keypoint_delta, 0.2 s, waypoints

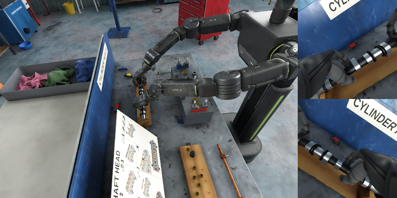R -114 699 783, 2 98 -21, -100 0 -9, 35, tips 13 15 104, 20 63 105, 6 64 105, -8 34 56, -18 33 50. L -102 701 609, -2 98 21, 100 1 9, 35, tips 13 -16 105, 20 -63 105, 5 -63 105, -9 -33 56, -18 -32 50. Base. Camera 773, -6 73 68, 100 9 0

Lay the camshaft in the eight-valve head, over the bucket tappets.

R500502499492500502508500502t500503500i500497500m500495500r500500499l499501499 L499502500493499499511501501t500495500i500505500m500504500r500500500l500500500 B500500500
